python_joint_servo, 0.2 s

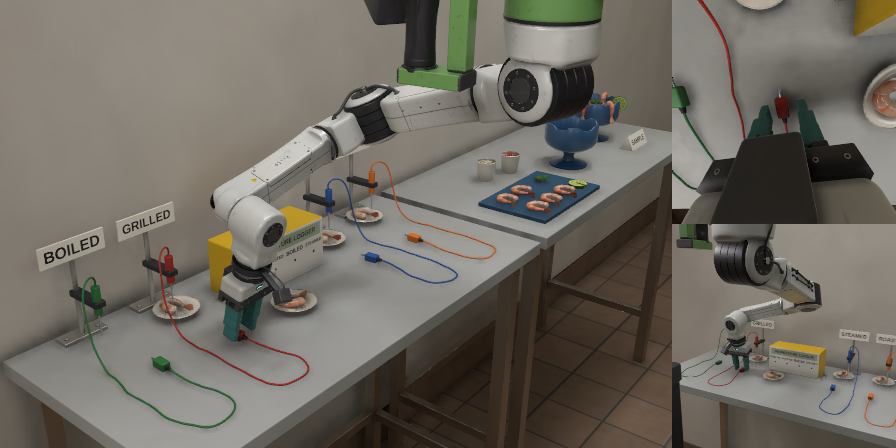R joints 17 74 -108 90 -123 70 -96, 773 233 25, 26 0 -97, -1 -100 0, 38. Torso joints 541. Base. Camera -81 1162 759, 52 -76 -39, -83 -56 -1
arm.servo_j([0.301, 1.288, -1.887, 1.573, -2.141, 1.230, -1.679])
arm.gripper.move(0.038)
torso.move(0.541)
base.move(0.000, 0.000, 0.000)

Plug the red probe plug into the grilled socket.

arm.servo_j([0.298, 1.276, -1.896, 1.557, -2.151, 1.215, -1.680])
arm.gripper.move(0.000)
